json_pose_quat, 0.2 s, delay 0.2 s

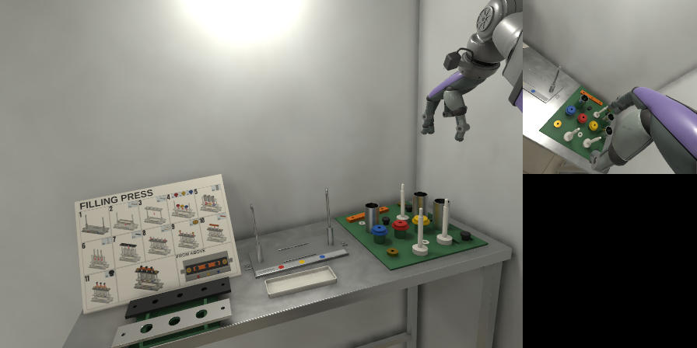R 576 -129 1212, 0 0 -100, 100 0 0, 77, tips 15 4 123, 24 95 122, 6 96 123, -8 31 77, -18 32 70. Base. Camera 8 356 1366, 95 -12 -29, -16 -98 -14
{"arm": {"position": [0.576, -0.129, 1.212], "rotation": [0.001, 0.707, 0.707, -0.002], "gripper": 0.077, "thumb": [0.015, 0.004, 0.123], "index": [0.024, 0.095, 0.122], "middle": [0.006, 0.096, 0.123], "ring": [-0.008, 0.031, 0.077], "little": [-0.018, 0.032, 0.070]}, "base": [0.000, 0.000, 0.000]}

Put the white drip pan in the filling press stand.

{"arm": {"position": [0.590, -0.028, 1.189], "rotation": [0.000, 0.707, 0.707, 0.000], "gripper": 0.057, "thumb": [0.016, 0.010, 0.122], "index": [0.023, 0.091, 0.122], "middle": [0.006, 0.090, 0.123]}}
